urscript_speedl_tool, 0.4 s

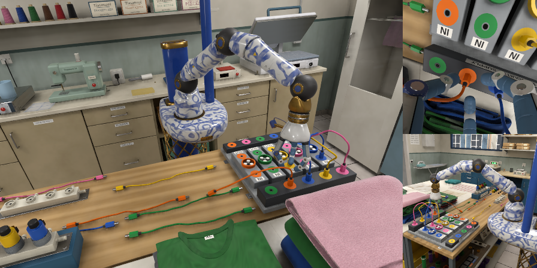R 261 486 640, -10 98 -15, 99 11 6, 36, tips 0 -26 147, 23 13 147, -22 13 146. Base. Camera 612, -3 48 88, 100 7 0

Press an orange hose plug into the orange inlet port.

speedl(in_tool([0.050, -0.021, -0.053, -0.22, 0.31, 0.00]), a=5)
rq_move(190)
set_thumb([0.000, 0.000, 0.000])
set_index([0.000, 0.000, 0.000])
set_middle([0.000, 0.000, 0.000])
set_base([0.000, 0.000, 0.000])
